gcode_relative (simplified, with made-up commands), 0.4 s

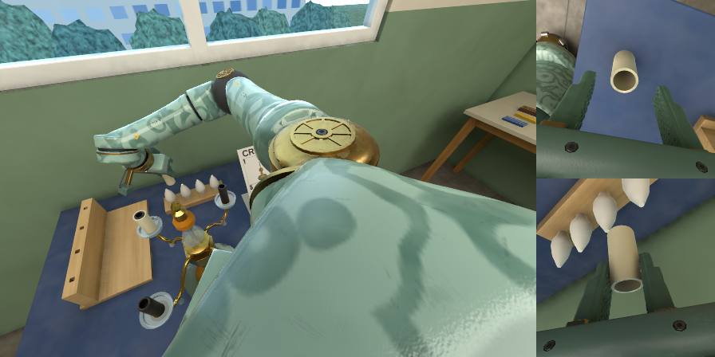R 504 -442 175, 10 -47 -88, 98 18 1, 27. L 531 82 81, 0 -1 -100, 68 -73 1, 58. Base. Head -76 47. Camera 71 -78 636, 16 -67 -73, -97 -24 0

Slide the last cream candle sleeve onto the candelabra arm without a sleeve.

T1 G91 G1 X-76.8 Y28.4 Z46.9 A-0.3 B0.0 C-25.0 S0.5
